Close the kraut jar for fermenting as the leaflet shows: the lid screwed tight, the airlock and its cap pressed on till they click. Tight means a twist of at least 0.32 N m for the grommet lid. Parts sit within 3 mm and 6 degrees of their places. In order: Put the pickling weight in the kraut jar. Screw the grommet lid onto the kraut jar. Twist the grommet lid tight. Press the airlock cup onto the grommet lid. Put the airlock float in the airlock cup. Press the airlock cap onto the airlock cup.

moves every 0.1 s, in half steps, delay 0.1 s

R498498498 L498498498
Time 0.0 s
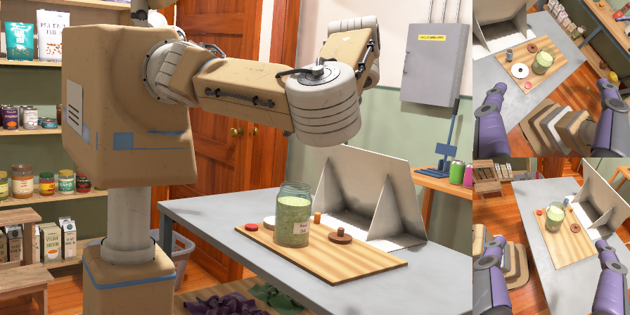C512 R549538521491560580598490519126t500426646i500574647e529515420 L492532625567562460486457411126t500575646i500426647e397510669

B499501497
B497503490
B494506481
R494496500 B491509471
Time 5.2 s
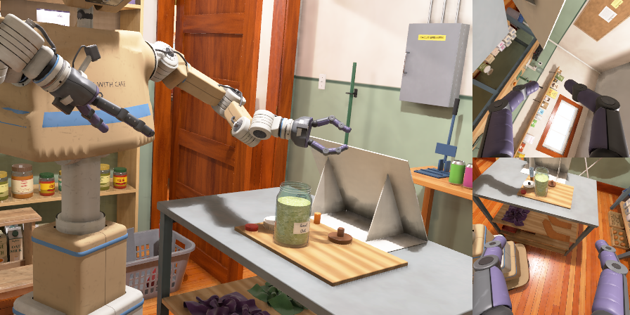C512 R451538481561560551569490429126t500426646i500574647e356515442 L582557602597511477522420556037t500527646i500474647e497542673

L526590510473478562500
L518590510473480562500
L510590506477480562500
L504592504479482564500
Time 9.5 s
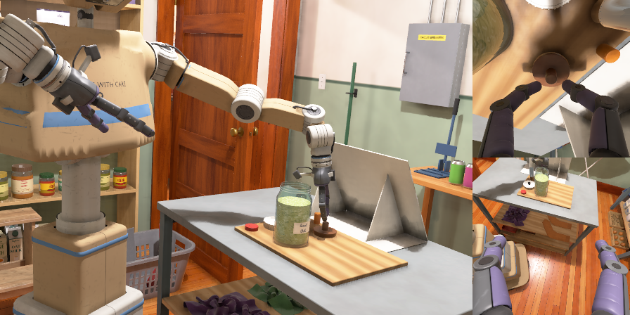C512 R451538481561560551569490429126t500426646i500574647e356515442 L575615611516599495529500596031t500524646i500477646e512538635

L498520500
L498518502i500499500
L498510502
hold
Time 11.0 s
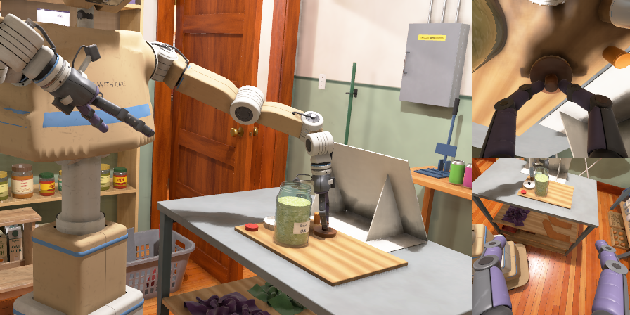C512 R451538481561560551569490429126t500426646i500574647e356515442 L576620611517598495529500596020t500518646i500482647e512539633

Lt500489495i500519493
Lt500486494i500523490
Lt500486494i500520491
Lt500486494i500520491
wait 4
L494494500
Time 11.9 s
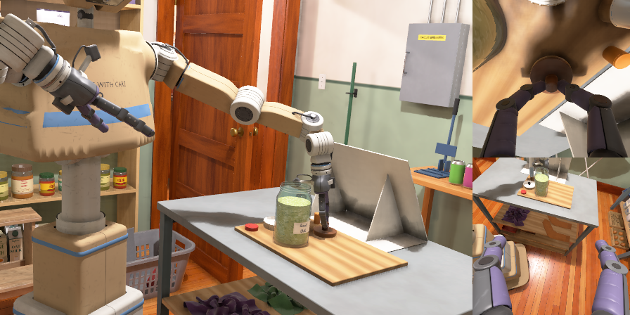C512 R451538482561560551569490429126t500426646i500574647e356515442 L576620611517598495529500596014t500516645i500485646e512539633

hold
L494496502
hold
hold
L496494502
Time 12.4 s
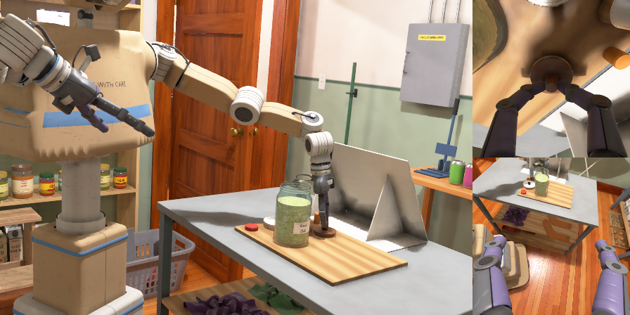C512 R451538482561560551569490429126t500426646i500574647e356515442 L575620611517598495529500596014t500516645i500485646e512540634

R498490502e508498498 L496488502e500490498
R498476502e510488498 L496474502e502476496
R498462502e512478498 L496460500e502460496
R496450502e516472498 L496446502e502452498
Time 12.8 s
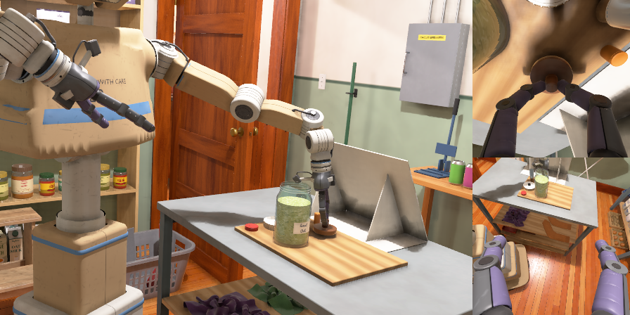C512 R451534482561560551569490429126t500426646i500574647e357512442 L576616611517598495529500596014t500516645i500485646e512535634

R496444502e516466498 L494440502e502448498
R498448502e514464498 L494444502e502448498
R498454502e512464498 L496452502e502450494
R498458502e508464498 L496458502e502452492
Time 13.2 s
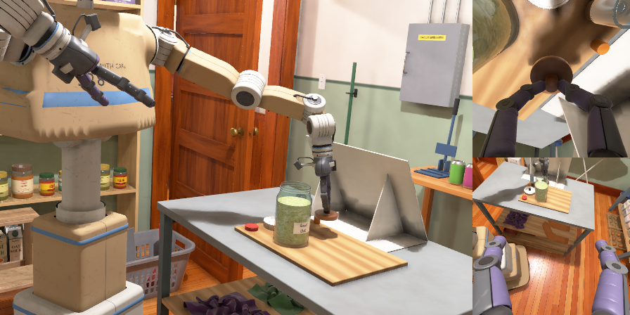C512 R451523482561560551569490429126t500426646i500574647e358504442 L576605611517598495529500596014t500516645i500485646e512525634

R498454502e510464498 L496454500e502452494
R496456502e510466498 L494454500e502454496
R496460502e510468498 L494456502e502456496
R496462502e508470500 L496458502e502456494
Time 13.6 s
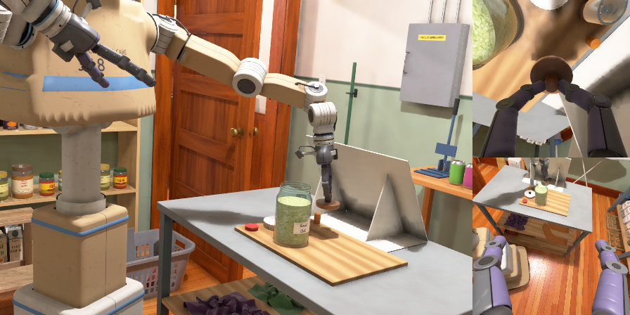C512 R451515482561560551570490429126t500426646i500574647e359497442 L575596611517598495529500596014t500516645i500485646e512516634

R498460502e510470500 L496460502e502456494
R498466502e508470500 L496464500e500456492
R498478502e506480500 L494476502e500466490
R496492502 Le500482492
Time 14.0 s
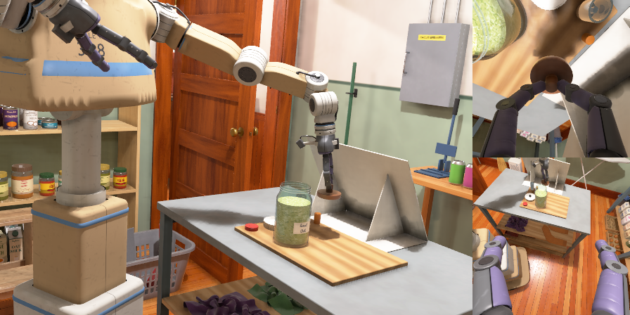C512 R451508482561560551569490429126t500426646i500574647e359490442 L576590611517598495529500596014t500516645i500485646e512508633

hold
hold
hold
L486472496500502500500
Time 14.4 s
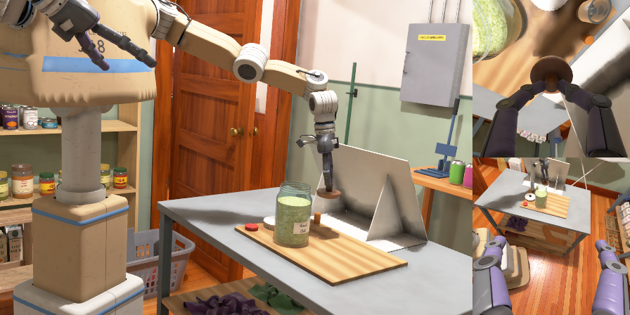C512 R451509482561560551570490429126t500426646i500574647e359490442 L575590611517598495529500596014t500516645i500485646e512508633

L476454490
L476458490500502500500
L478468492498502500500
L480474494
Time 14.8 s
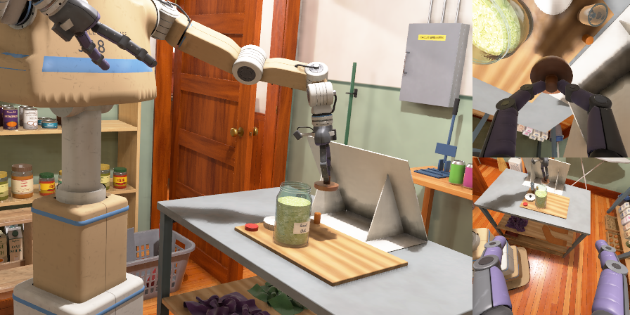C512 R451508482561560551570490429126t500426646i500574647e359490442 L572583609517598495530500595014t500516645i500485646e511510637

L482476494500502502500
L482474492
L486472490500502500500
L492468486498504496500e512470504
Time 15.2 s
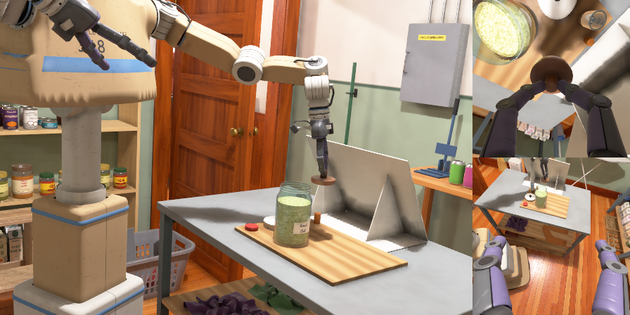C512 R451508482561560551570490429126t500426646i500574647e359490442 L569578607517598495531500595014t500516645i500485646e511510637

L484472486498504498500e520446516
L456476484500502502500e520440526
L430474471500502506500e512450526
L418480463500504506500e506466518
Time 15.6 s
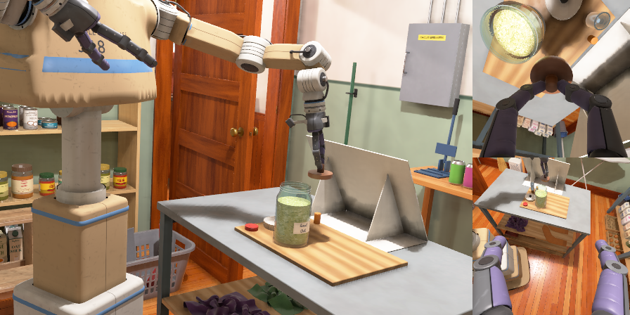C512 R451508482561560551570490429126t500426646i500574647e359490442 L562573601518598494533500594014t500516645i500485646e514500644

L418494457500506504500e504480504
L430508461e504488492
L456520474500504502500e502496488
L476520486e502498488
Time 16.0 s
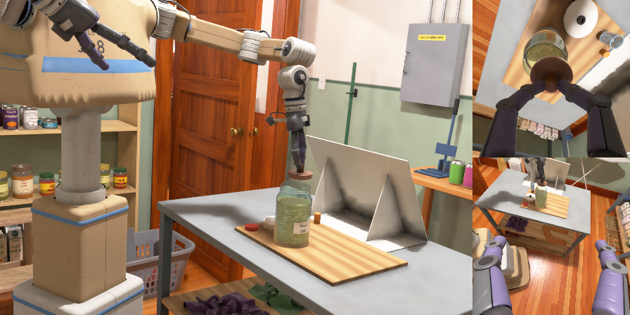C512 R451508481561560551570490429126t500426646i500574647e359490442 L549575594516598494536500593014t500516645i500485646e515497644

L490510498498502502500
hold
hold
hold
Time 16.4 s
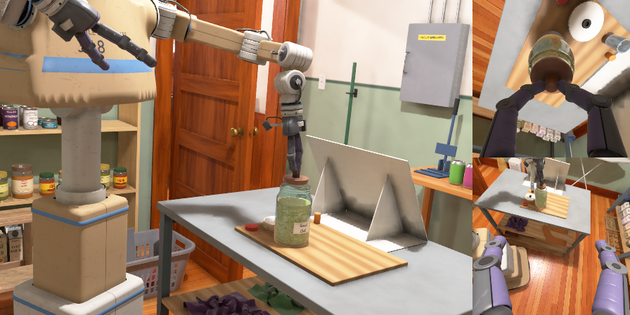C512 R451508481561560551570490429126t500426646i500574647e359490442 L548577593516599493537501593014t500516645i500485646e515497644

hold
hold
L500498500
hold
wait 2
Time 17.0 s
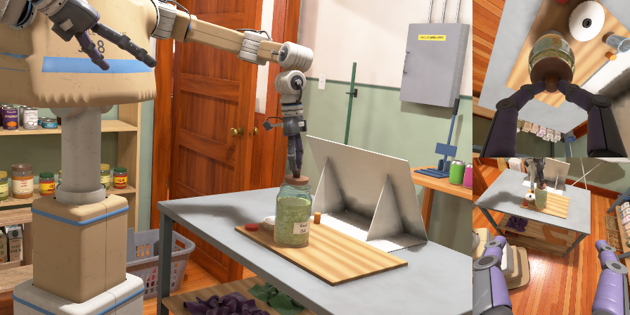C512 R451508481561560551570490429126t500426646i500574647e359490442 L548577593515599493537501593014t500516645i500485646e515497644

L498500504
L498504504502500502500
L498506502e502494488
L498508500e502494490
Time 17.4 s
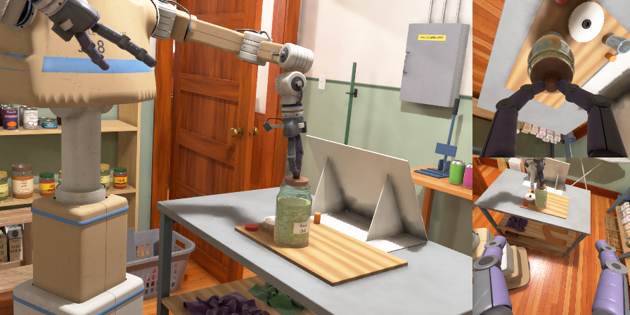C512 R451508481561560551569490429126t500426646i500574647e359490442 L548578593514599494537501593014t500516645i500485646e515497643

L498516502e500502494
L496524504
L496526502
L498524502
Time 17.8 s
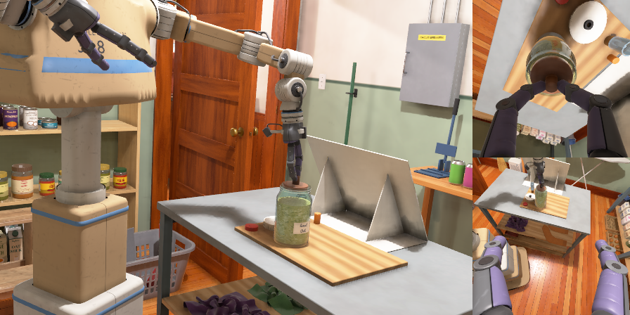C512 R451508481561560551569490429126t500426646i500574647e359490442 L548583593514599494537500593014t500516645i500485646e515498642

L498524502
L498524502
L498514502
hold
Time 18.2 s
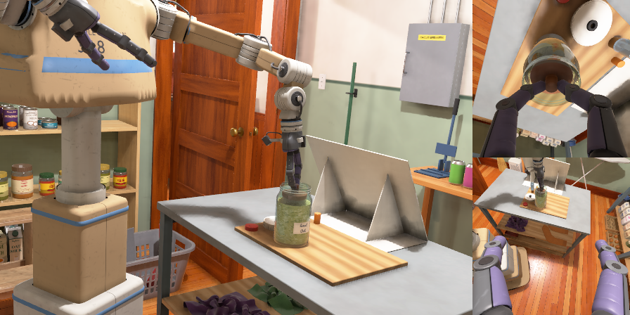C512 R451508481561560551569490429126t500426646i500574647e359490442 L548588593514599494537500593014t500516645i500485646e514501641

hold
Lt500490496i500516493
Lt500497499i500506498
Lt500501500i500499500
Lt500503500i500497500
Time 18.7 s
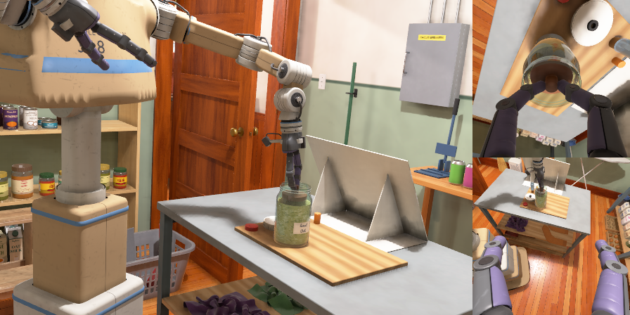C512 R451508481561560551570490429126t500426646i500574647e359490442 L548588593514599494537500593015t500516645i500485646e514501642

hold
hold
L498498504i500498500
Li500498500
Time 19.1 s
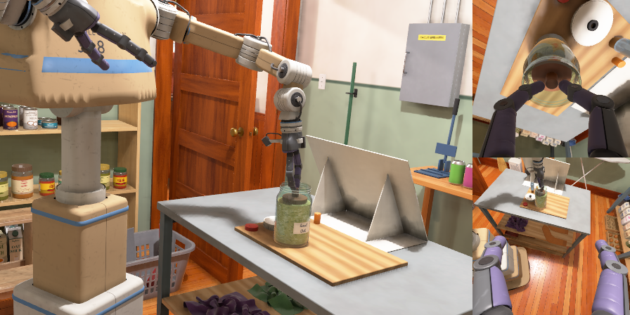C512 R451508481561560551569490429126t500426646i500574647e359490442 L548588593514599494537500593021t500519645i500482646e514501642

Lt500501501
Li500498501
hold
L498494502t500507500i500493500
L498476502498496500500t500518500i500482500
L498456502496486500500t500529500i500471500
L494452510492458498500t500536500i500463500e504476518
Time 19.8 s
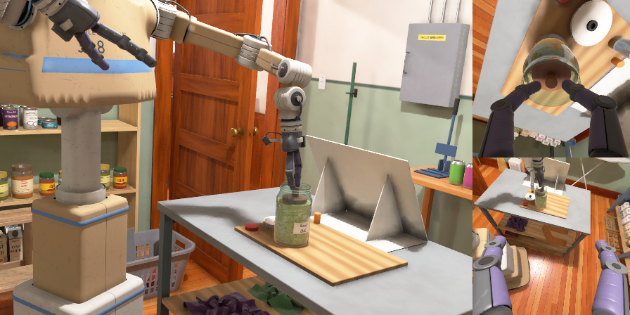C512 R451508481561560551570490429126t500426646i500574647e359490442 L548585593515599493535501594044t500531646i500471647e514499643

L490460518484430496500i500470500e500480534
L486470528478414492500t500517499i500481499e492492554
L482476536472412490500
L480480540468410488500
